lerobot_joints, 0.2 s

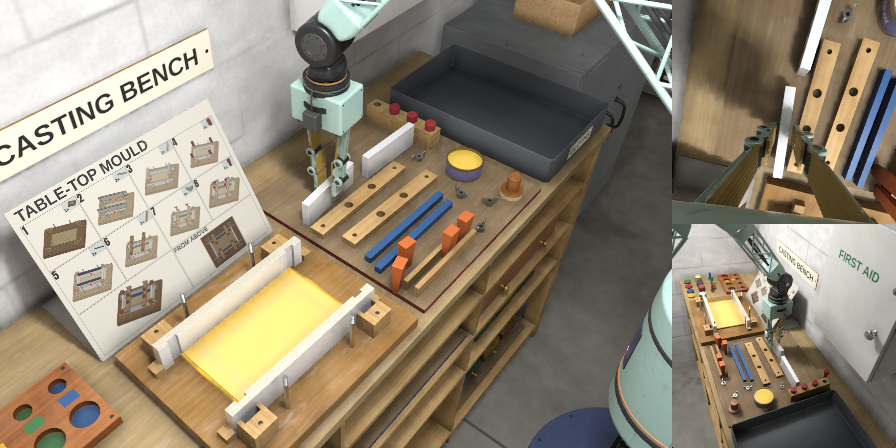R joints -13 41 100 0 39 -84, 800 172 76, 0 0 -100, -99 -11 0, 31. Torso joints 131. Camera 85 977 996, 47 -54 -70, -76 -65 0
{"j1.pos": -12.7, "j2.pos": 40.8, "j3.pos": 100.2, "j4.pos": -0.3, "j5.pos": 39.1, "j6.pos": -83.6, "grip.pos": 18, "t1.pos": 131.4}

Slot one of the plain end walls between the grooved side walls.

{"j1.pos": -12.7, "j2.pos": 41.3, "j3.pos": 100.6, "j4.pos": -0.3, "j5.pos": 38.1, "j6.pos": -83.6, "grip.pos": 18, "t1.pos": 131.5}
